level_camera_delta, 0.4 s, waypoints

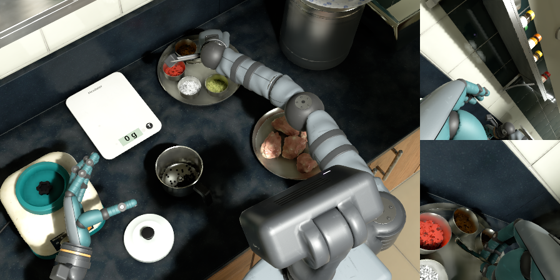R 12 1239 944, 11 99 13, -11 -12 99, 3, tips 15 38 124, 24 55 125, 7 55 125, -10 42 58, -22 41 52. L -181 1022 485, 75 -14 64, 65 23 -72, 96, tips 15 12 123, 21 -106 124, 4 -106 125, -13 -107 122, -28 -104 102. Camera 2132, 1 87 49, 100 -1 0

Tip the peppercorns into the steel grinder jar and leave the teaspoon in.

R499492500500500500497t501506498i500497500m500497498r500499500l500500500 L500500500500500500500
